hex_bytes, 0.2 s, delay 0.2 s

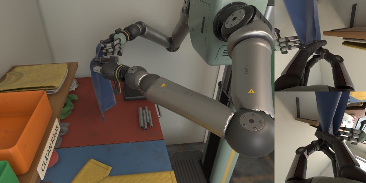R -176 349 918, -63 12 -77, 77 19 -60, 0, tips 0 0 141, 23 -4 142, 0 11 148, -23 -3 143. L -170 351 744, -69 14 71, -72 -16 -67, 0, tips 0 -1 143, 23 7 142, 0 -12 149, -23 6 143. Base. Camera 1511, -1 54 84, 100 3 0

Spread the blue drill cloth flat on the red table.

7FC7FE7FC80280880BFFF800800800800800800800800800800800800800800800800800800FFF800800800800800800800800800800800800800800800
